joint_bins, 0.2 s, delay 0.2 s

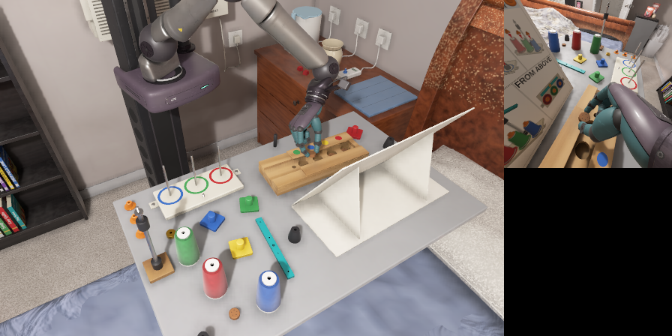R joints -19 53 22 85 117 -76 -1, 575 158 90, 45 -9 -89, -18 -98 1, 9, tips 15 30 124, 15 63 125, 7 44 67, -10 41 59, -22 40 54. Torso joints 700. Base. Camera 1052 -483 754, -55 48 -68, 66 75 -1

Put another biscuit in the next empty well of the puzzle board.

127 132 128 127 127 129 131 0 128 128 128 128 128 128 128 128 128 128 128 128 128 128 128 128 128 128 128
